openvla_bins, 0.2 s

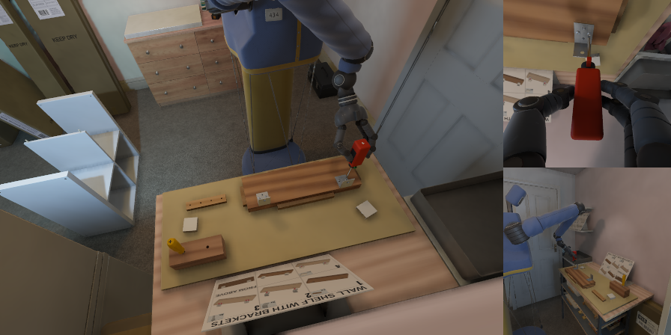R 377 -48 841, 24 95 19, 96 -26 7, 36, tips 0 -29 175, 15 29 177, -15 29 177. Camera 914, -7 -57 -82

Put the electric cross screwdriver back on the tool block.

117 127 117 128 128 128 35 128 128 128 128 128 128 128 128 128
